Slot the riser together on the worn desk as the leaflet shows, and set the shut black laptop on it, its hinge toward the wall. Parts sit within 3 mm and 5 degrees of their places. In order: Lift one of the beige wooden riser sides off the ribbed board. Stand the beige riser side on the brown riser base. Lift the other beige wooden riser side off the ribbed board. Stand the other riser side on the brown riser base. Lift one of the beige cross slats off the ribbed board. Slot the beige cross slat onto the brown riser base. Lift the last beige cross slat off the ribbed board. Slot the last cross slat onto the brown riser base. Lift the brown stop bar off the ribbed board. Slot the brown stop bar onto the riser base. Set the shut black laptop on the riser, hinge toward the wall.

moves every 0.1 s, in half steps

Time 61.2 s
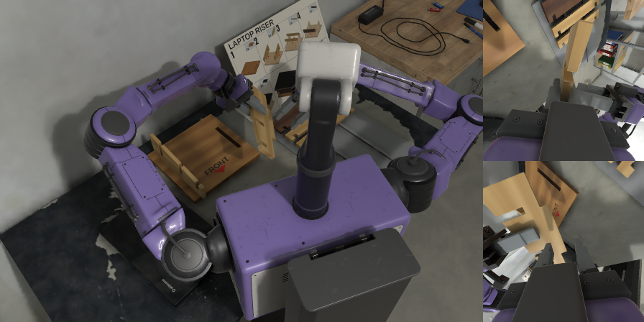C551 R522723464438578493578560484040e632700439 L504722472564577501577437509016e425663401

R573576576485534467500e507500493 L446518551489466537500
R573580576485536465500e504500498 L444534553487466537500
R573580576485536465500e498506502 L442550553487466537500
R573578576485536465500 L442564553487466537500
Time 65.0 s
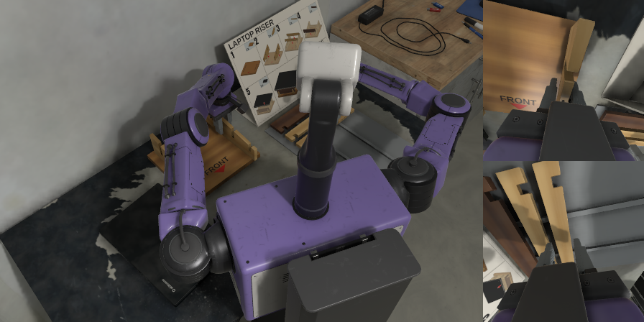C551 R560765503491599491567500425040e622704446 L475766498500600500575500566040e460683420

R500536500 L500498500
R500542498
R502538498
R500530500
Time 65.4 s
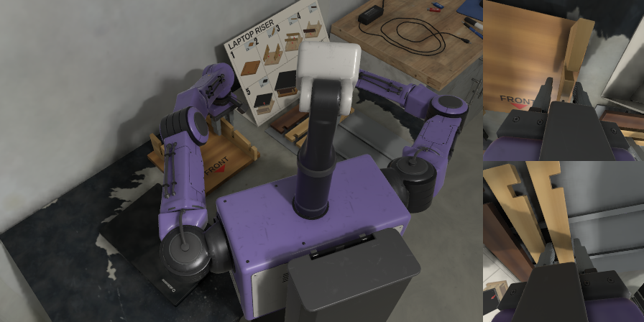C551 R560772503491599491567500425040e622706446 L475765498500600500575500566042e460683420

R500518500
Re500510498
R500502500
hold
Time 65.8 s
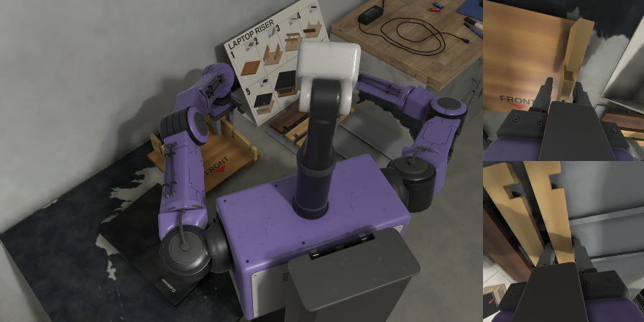C551 R560773503491599491567500425040e621707446 L475765498500600500575500566042e460683420

hold
R500500500500500500460
hold
hold
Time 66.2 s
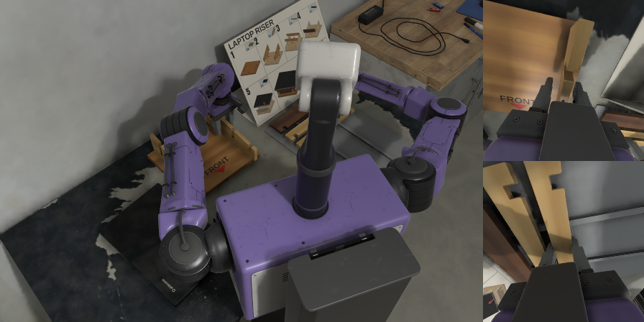C551 R560773503491599491567500425033e621708446 L475765498500600500575500566042e460683420

hold
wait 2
R500486500 L500484500e494494499
R498470498502500502500 L500464500e492484497
R488440497504498504500 L500434500
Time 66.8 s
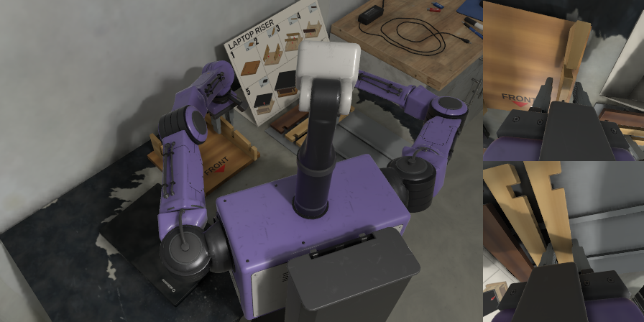C551 R560771503490599492566501425033e622707446 L475762498500600500575500566042e459682420

R477412492507496507500 L500412498500502500500
R465388485509492513500 L503404494502506496500
R452376480512488519500e514468495 L509410489501514490500
R440384475514484523500e513476493 L519428482502524482500
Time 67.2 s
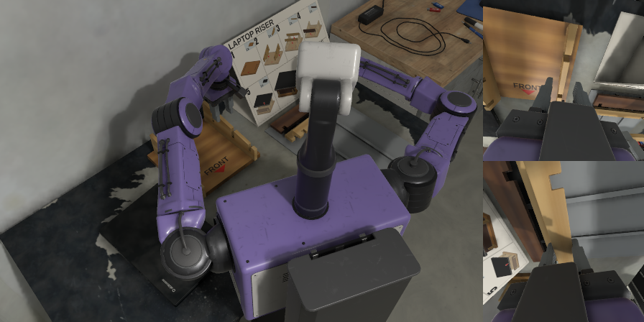C551 R554753501483598497570510429033e624702445 L476747497503600501578497563042e457673418

R429400472518482527500e513488491 L524446478502532476500
R419426469521480530500 L528458473504536472500
R413448465523478534500 L530462473505540469500
R406462462525476536500 L532462471505540467500
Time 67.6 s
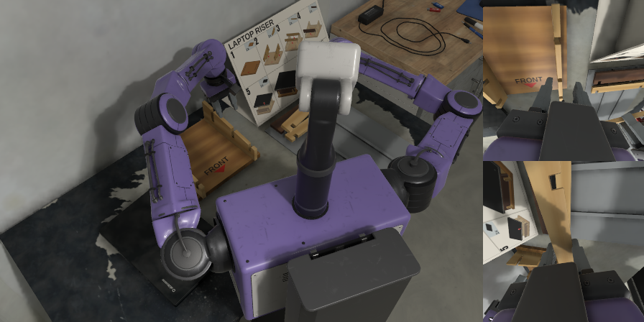C551 R541741496466594506574530440033e626700443 L480740493519598501587483545042e450667414

R404468462525476538500 L532462471505540467500
R402470460525476538500e505518494 L529462469503540468500
R402470460525476538500e502524496 L529462469503540468500
R404468460527476538500 L529464469503542470500
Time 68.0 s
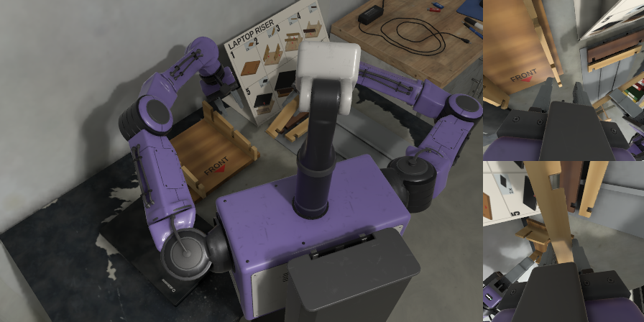C551 R525736489447584513572553456033e627702442 L485734488536593497591466524042e442666411

R408470462525476538500 L529462469505542467500
R423474469523480532500 L529462467505542469500
R442480475516484525500 L529462467505540467500
R465488485 L529462467503540470500e474526498
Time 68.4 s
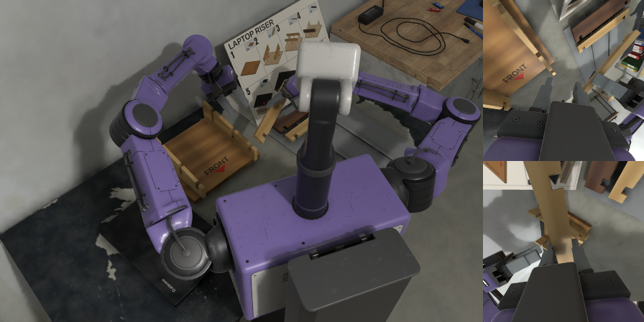C551 R512732484431571515566570471033e626705443 L491727483552585489585448499042e436668410

R483494491505496508500 L527462468503540468500e478528502
L527462468503540468500e484528503
L527462468505540469500e488524503
L531472467504536472500e494522505
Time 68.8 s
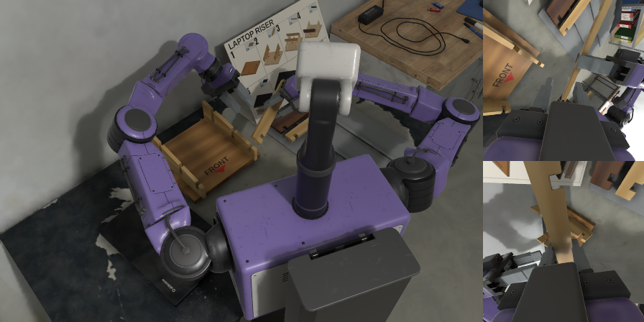C551 R512732484430570516565571472033e626706443 L495721478561576479574436482042e433672410

L533486469504530476500e497520506
L534502473503522484500e498516504
L530514479
L521514488500506496500
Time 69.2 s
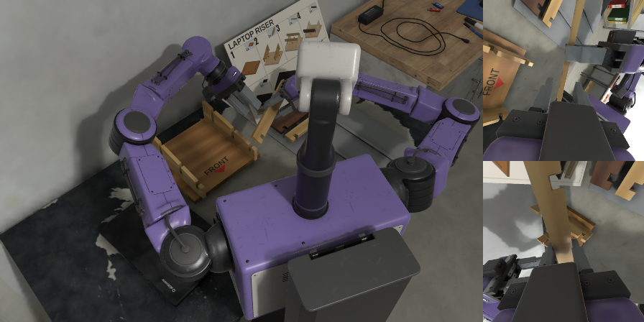C551 R512732484430570516565571472033e627706443 L500722474565571473566430472042e433674411

L511508493
hold
hold
hold
L514516495
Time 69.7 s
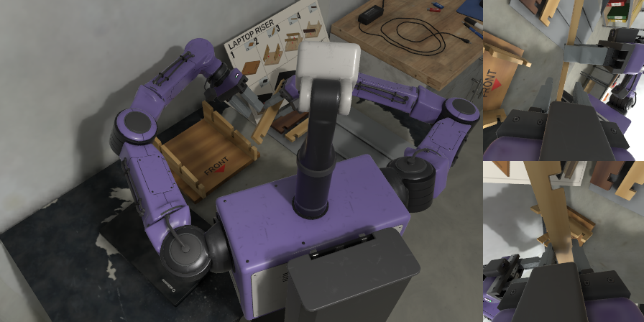C551 R512732484430570516565571472033e626706443 L501722473565571472565429472042e433675411

L527532488
L543546482
L548552480500500500488
L544548480
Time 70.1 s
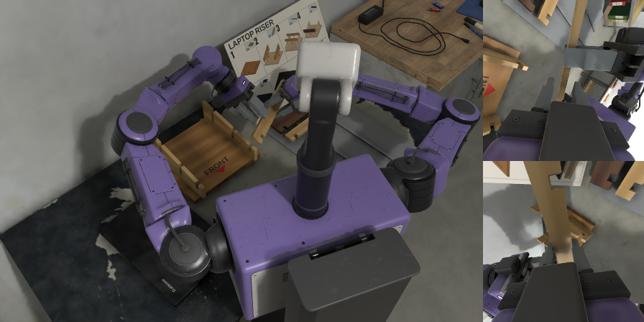C551 R512732484430570516565571472033e626706443 L506729471565571472565429472029e434676412

L537540483
L523524490
L512512495
hold
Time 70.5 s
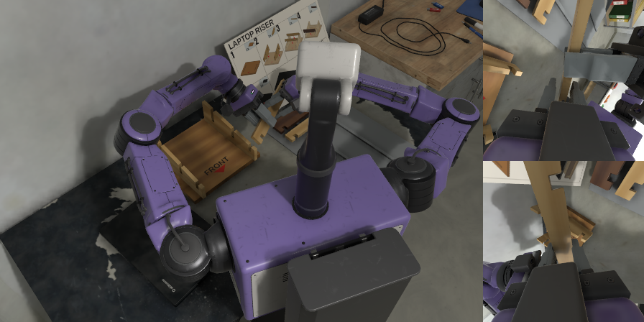C551 R512732484430570516565571472033e626706443 L511734469565571472565429472030e435677413

hold
hold
L500500500500500500470
hold
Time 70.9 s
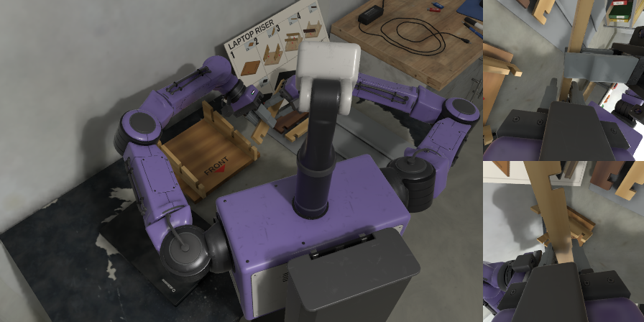C551 R512732484430570516565571472033e626706443 L511734469565571472565429472016e435677413

hold
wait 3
R500500500500500500520
hold
hold
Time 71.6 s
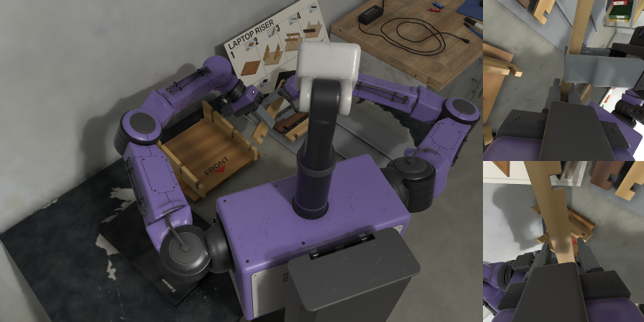C551 R512732484430570516565571472053e626706443 L511734469565571472565429472016e435677413

hold
R504494498
R514486497
R528478498498500498500 L492500501502502502500
R544472500498502496500 L480500502505504506500
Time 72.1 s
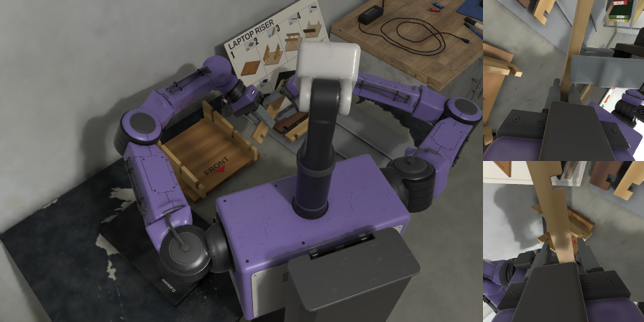C551 R514730483431570516565571472053e628705442 L511734469565571472565429472016e435677413

R557484509493506489487e525484482 L454498506509508511500
R564504522486512481500e515490489 L427498510514512519500
R565532536482516473500e500498500 L399500515518516525500
R565554551477520468500 L377506519523520530500
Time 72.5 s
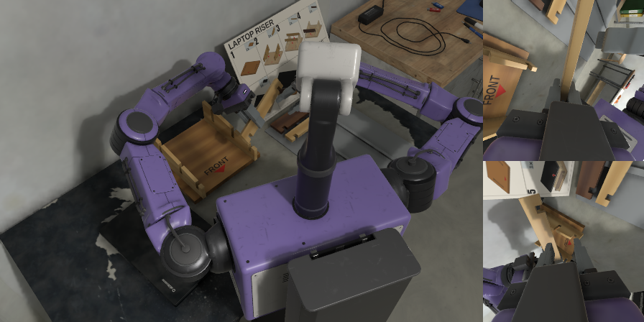C551 R523730486437577515569563464040e631703440 L501734470557578473569437464016e433675411

R563570557475522464500 L361514520525522534500e474480480
R564574561475524464500 L355520523525524538500e474484476
R564576561475524462500 L351526523525524538500e472490478
R565574559475524462500 L351528523525524538500e472490478
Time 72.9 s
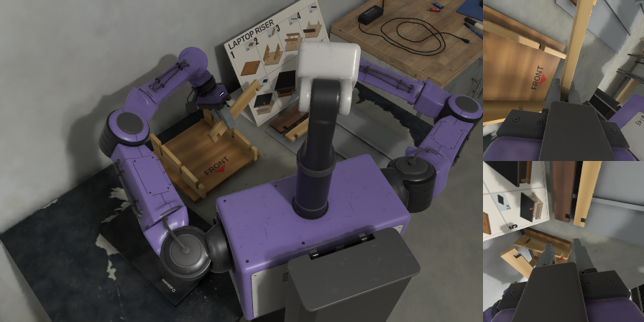C551 R534741496455589509574542448040e627703443 L478737474538590479574458447016e429672408

R565576559475524462500 L350532525527524538500e470492477
R565578559475524462500 L350534525528524540500e468496477
R561578557477524464500 L358536524527524538500e468500477
R557576551477522466500 L369536521525522534500e468504479
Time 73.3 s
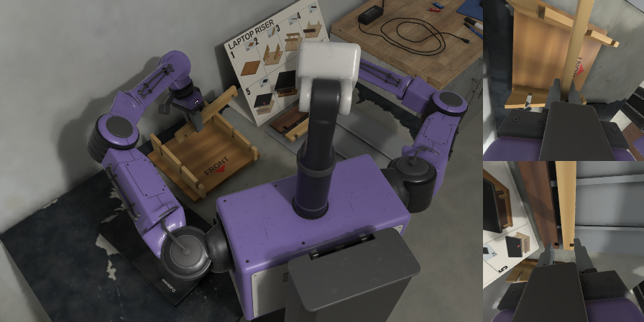C551 R544754506476597500572518433040e619704448 L454742478515598490572482433016e423671404

R548568544481520472500 L391538518521518528500e472508482
R537554533486514477500 L417538515516514521500
R524536522493510485500 L447534511509508515500
L472528504
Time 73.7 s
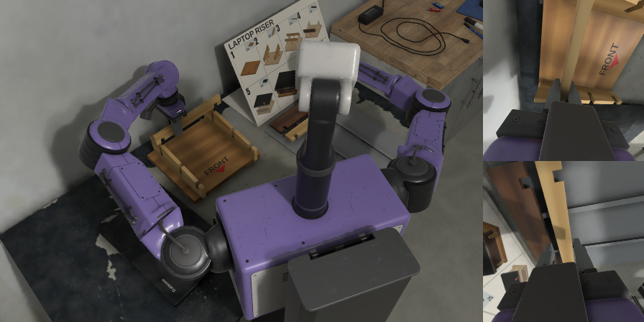C551 R551764512489599492567501426040e611705452 L439749481502600499567498426016e420673402

R506508503500502496500 L490518501
hold
L500504500502500500500
hold
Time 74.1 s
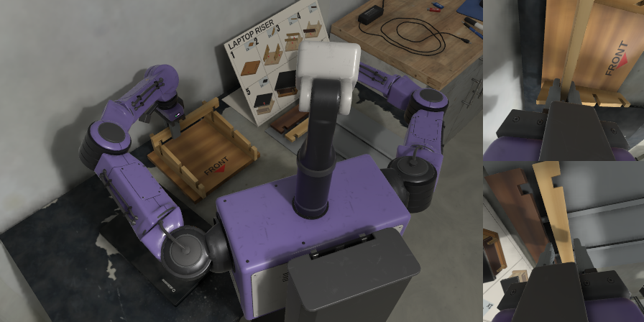C551 R552765512491599492566500425040e611705452 L437751481500600500567500425016e420674402

L500500500
hold
hold
L502502500
L502506500
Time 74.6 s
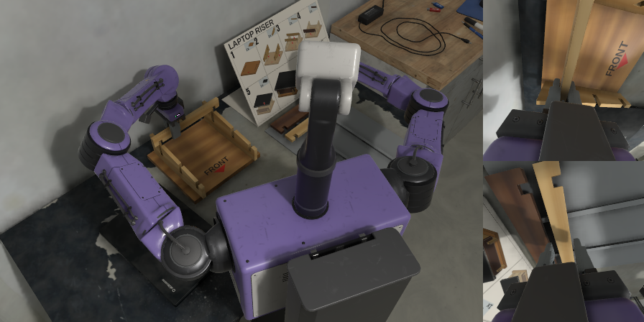C551 R552765512491599492566500425040e611705452 L437751481500600500567500425016e419674402

L500510500
L500512500
L500514500
L500514500
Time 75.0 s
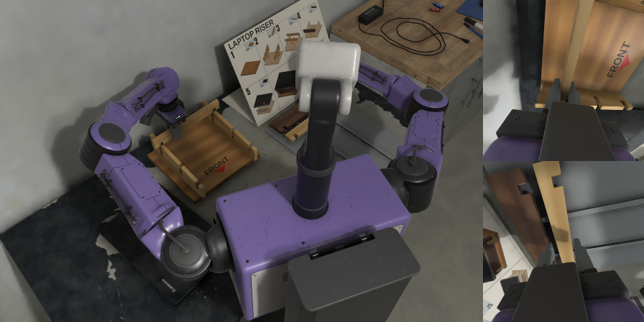C551 R552765512491599492566500425040e611705452 L437753481500600500567500425016e420675402

L500514500
L500514500
L500514500
L500514500
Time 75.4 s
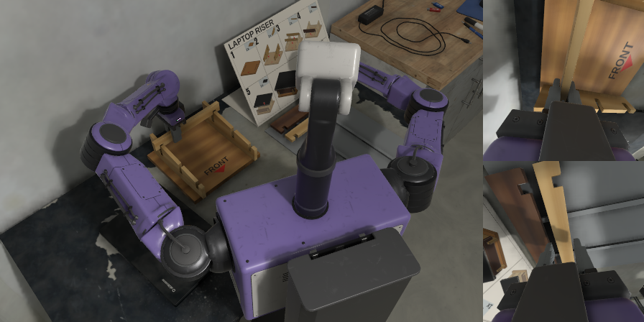C551 R552765512491599492566500425040e611705452 L437756481500600500567500425016e420676403

L500514500
L500516500
L500516498
L500514498
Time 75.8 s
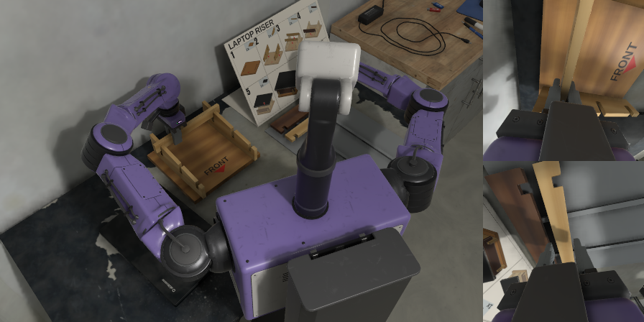C551 R552765512491599492566500425040e611705452 L437759481500600500567500425016e420677403

L500514500
L502514500
L502514500
L500514500
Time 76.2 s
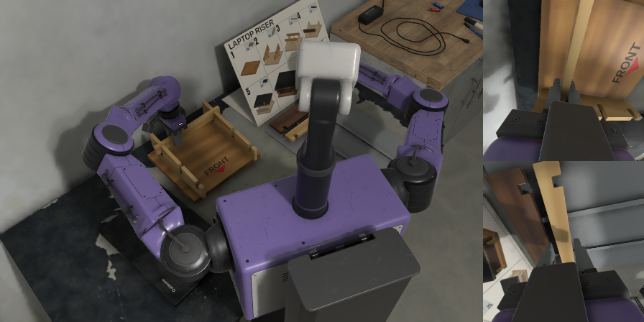C551 R552765512491599492566500425040e611705452 L438761481500600500567500425016e420678404

L500514500
L500514500
L500514500
L500514500
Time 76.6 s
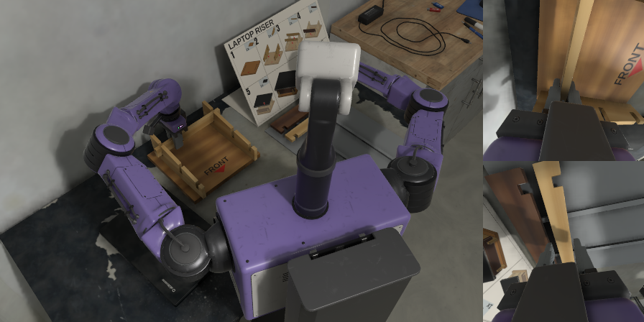C551 R552765512491599492566500425040e611705452 L438763481500600500567500425016e420679404

L500514500
L500514500e496514500
L500514498
L500514498
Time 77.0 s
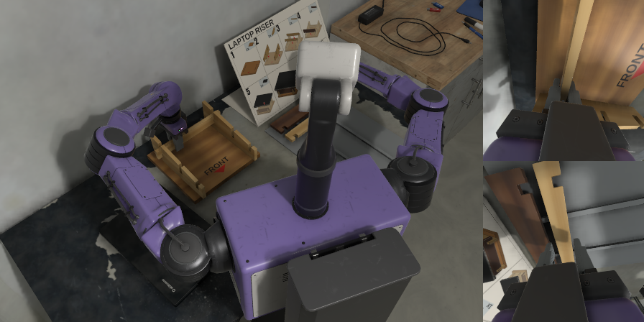C551 R552765512491599492566500425040e611705452 L437766481500600500567500425016e420681405

L500514500
L500514500
L500514500
L500516500
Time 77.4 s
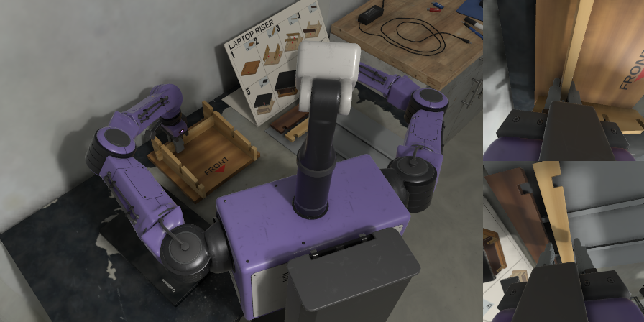C551 R552765512491599492566500425040e611705452 L437768481500600500567500425016e420682405

L500514500
L500512500
hold
hold
hold
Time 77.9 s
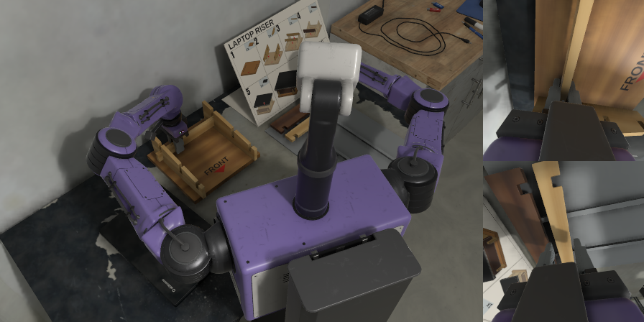C551 R552765512491599492566500425040e611705452 L437769481500600501567501425016e420682405

R498510502 L500506498500500498526
R498522502 L500502498
R498536502 L500500500
R500542500 L500494500500500500500
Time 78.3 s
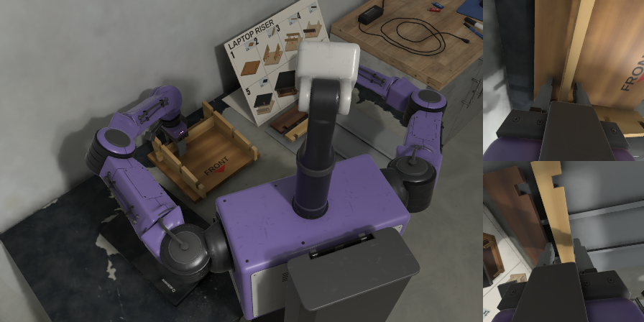C551 R552768512491599492566500425040e610706452 L437769481500600500567500425042e420683405

R502538498
R502530500
R500518500
hold
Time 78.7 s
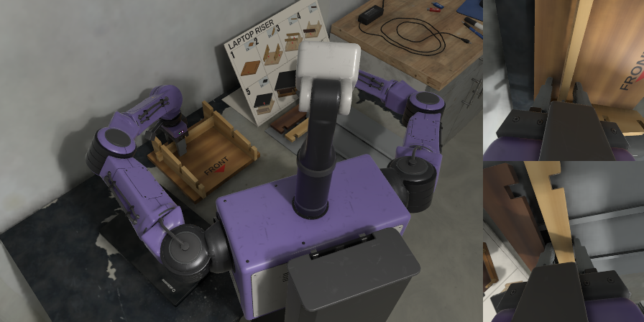C551 R552773512491599492566500425040e610708452 L437769481500600500567500425042e420682405

hold
hold
R500500500500500500460
hold
R500500500
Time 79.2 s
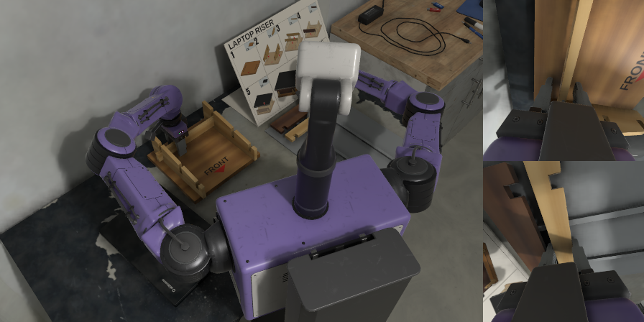C551 R552773512491599492566500425033e610708452 L437769481500600500567500425042e420682405

hold
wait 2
R500488500 L500488500
R498472498 L500474500
R491440493502498504500e514484497 L502452500
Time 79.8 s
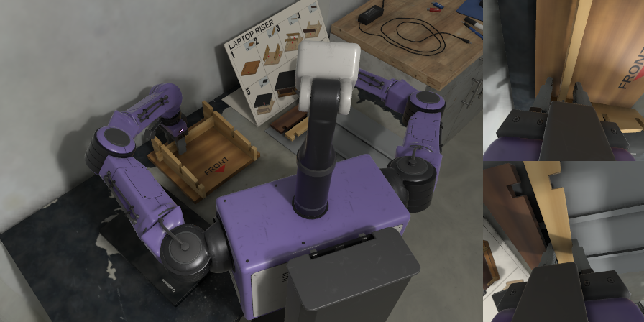C551 R552771512491599492566500425033e610707452 L438767481500600500567500425042e420681405

R483412487507494509500e524476494 L504434500
R470386479509490515500e529468491 L516416497498498496500
R462374473514488519500e535464487 L530408495493494491500
R451382464516484523500e535470485 L553412491488490483500
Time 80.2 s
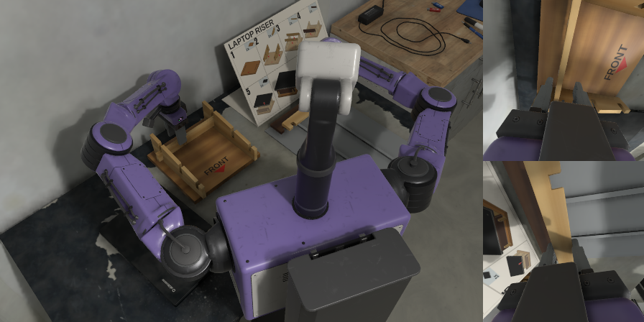C551 R547753509483598497570510429033e614703451 L440753481503600499568497427042e420676403

R442400459518482527500e535480483 L577422489482486477500
R434428452521480530500e534492481 L599434487479482472500
R425450448521478534500e530506481 L613442484475478466500
R421462445523476536500e530512479 L623444483473476464500
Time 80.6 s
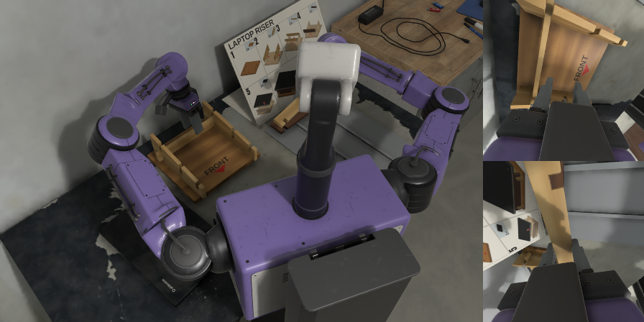C551 R536741501466594506574530440033e620701448 L456742478520597488573478436042e424673405

R421468443525476538500e526520480 L625444483473476462500
R419468443525476538500 L627444485473476462500
R421468441525476538500 L627446485473476462500
R421468441525476538500 L627444485473476462500
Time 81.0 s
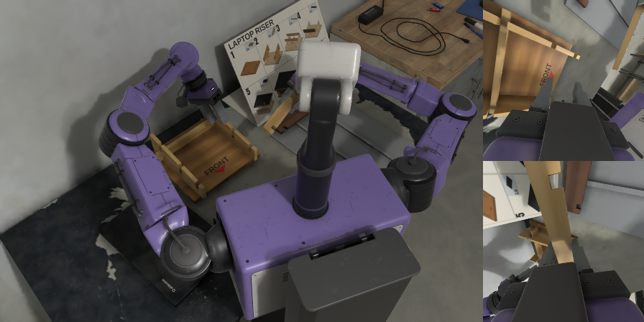C551 R523736492447584513572553456033e624703445 L477733476541588478574454451042e429672408

R425470442525476536500 L623446485475476462500e517512515
R436474451521480532500 L613448488477478464500
R453480464516484525500 L599454489479480468500
R472488480 L576464493482486475500
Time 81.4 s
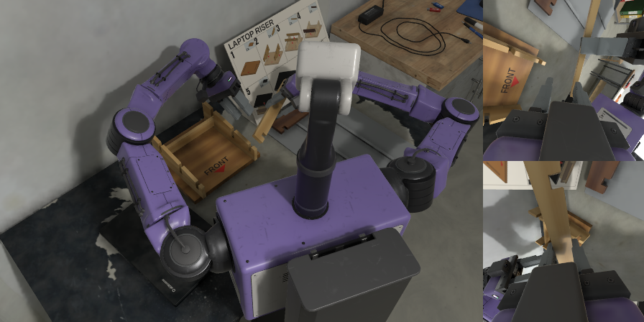C551 R513732484432572515566569471033e626706443 L495725474560576473568435467042e432673410

L556474495486490483500
R496498496 L532484497493494491500
hold
hold
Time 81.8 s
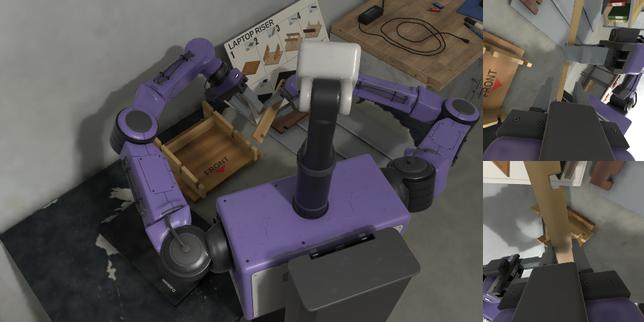C551 R512732484431570515565571472033e626706443 L501722473565571472565430472042e434674411

hold
hold
L514516495
L527532490
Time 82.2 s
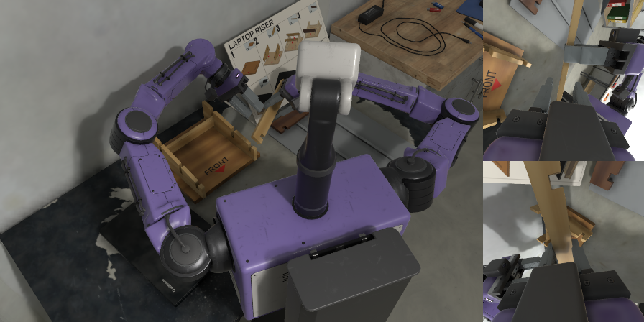C551 R512732484431570515565570472033e626706443 L502723473565571472565429472042e434674411

L543546482
L548552480500500500488
L544548480
L537540483
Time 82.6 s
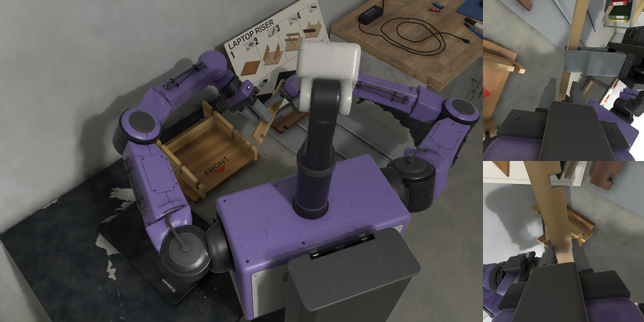C551 R512732484431570515565570472033e626706443 L509731470565571472565429472030e435676412

L523526488
hold
hold
L500500500
hold
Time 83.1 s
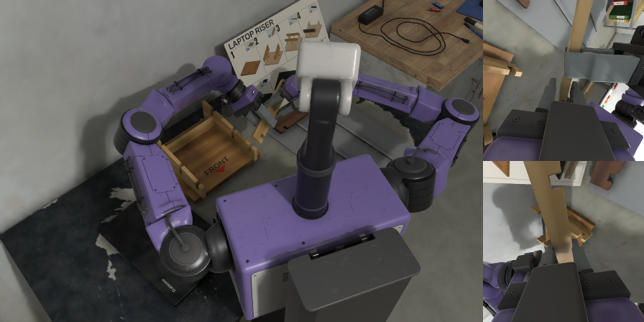C551 R512732484431570515565570472033e626706443 L511734469565571472565429472030e435677413

L500498500500500500470
hold
hold
L500500500
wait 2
R500500500500500500520
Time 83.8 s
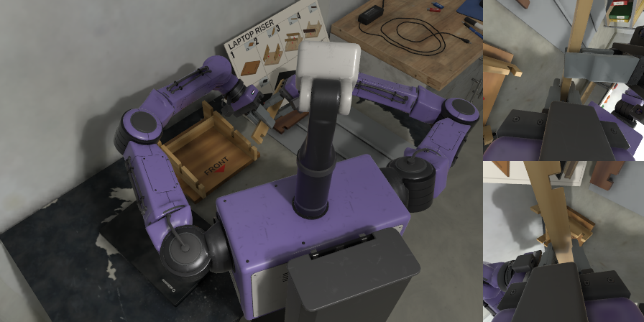C551 R512732484431570515565570472033e626706443 L511734469565571472565429472016e435677413

hold
hold
hold
R500498498
R506492497
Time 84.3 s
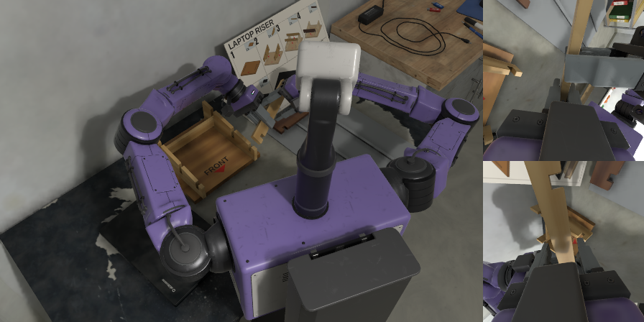C551 R512732484431570515565570472053e626706443 L511734469565571472565429472016e435677413

R516484495 L498500498
R530472495 L488498497502502504500
R544464496500502498505e530486477 L471498494507506509500
R554466503495504494500e524486480 L445498493514512519500
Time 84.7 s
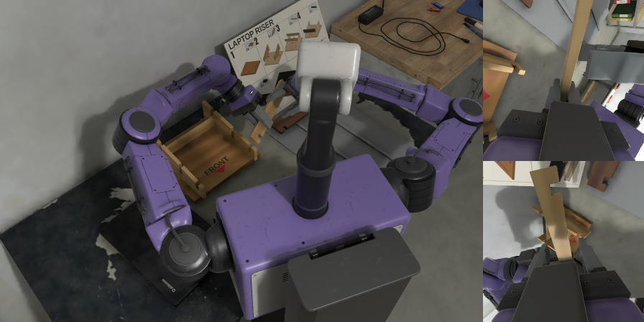C551 R517727483431571516565570472058e629704441 L509734469562573473567432470016e435676412

R558478515491508489500 L421500489518516527500
R555506533486512481500 L402506486523520532500e467464469
R549532552482516475500 L392512485525522534500
R544558568477520470500 L386522484525524536500
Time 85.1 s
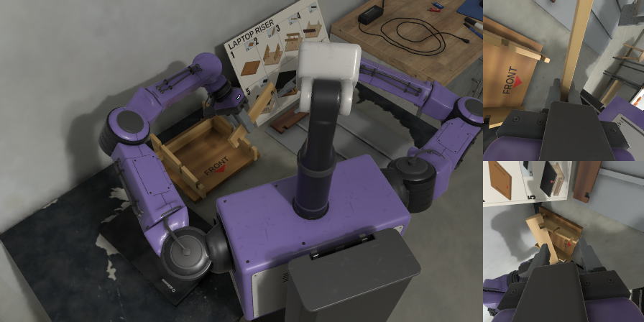C551 R526728489440578514570561462058e631702439 L493735466546586477573449454016e430670408

R541572579477522466500 L384530486525526538500
R539582583475522462500 L384536486525526538500
R537584583475524462500e434508546 L384538486525526538500e465480463
R537584583475524462500e426508547 L384538486525524538500e462484461
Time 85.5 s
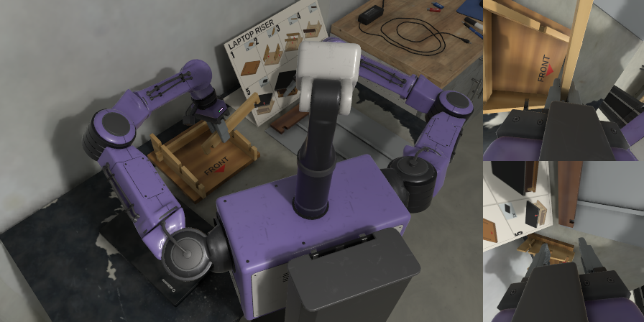C551 R532741502458590508574539445058e623703446 L474741464524596486573472438016e424665402

R537584583475524462500e420508545 L387538488525524538500e462486459
R537586581477524462500e413506544 L397538489525522534500e467490465
R537584577477524464500e405508540 L409540490521520530500e471496470
R532578569481522468500 L435544494516514523500
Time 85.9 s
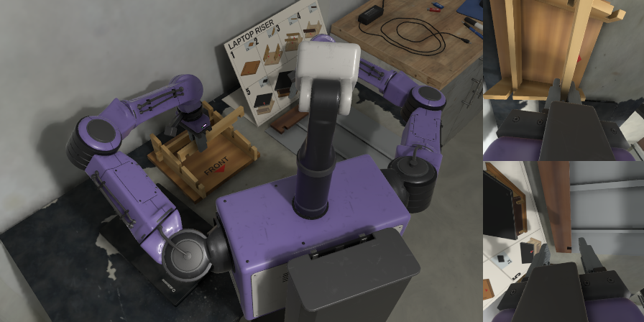C551 R538755515478598498571515432058e609704453 L458747462505600497568494427016e418664395

R527568558483518471500 L459546496509508515500
R520552544488514479500 L480542498505504508500
R515538531491510485500 L492530499
R510522519 L498518498
